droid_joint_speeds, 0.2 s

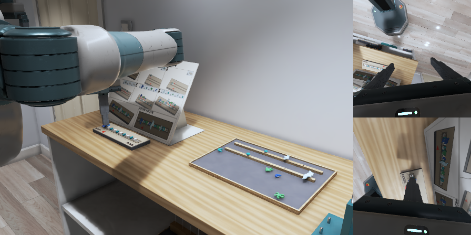R joints 87 8 -97 80 -91 83 28, 639 36 42, 0 -1 -100, 69 -72 0, 0. L joints 114 54 -90 115 -68 101 -116, 502 286 303, 0 0 -100, 0 100 0, 128. Torso joints 706. Base. Camera -302 -592 456, 88 32 -34, 34 -94 -1

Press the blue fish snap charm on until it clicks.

[-0.07, -0.02, -0.03, -0.07, -0.04, -0.05, -0.04, 1.00, -0.01, -0.01, -0.01, -0.03, -0.01, 0.00, -0.02, 0.00, -0.001, 0.000, 0.000, 0.00]
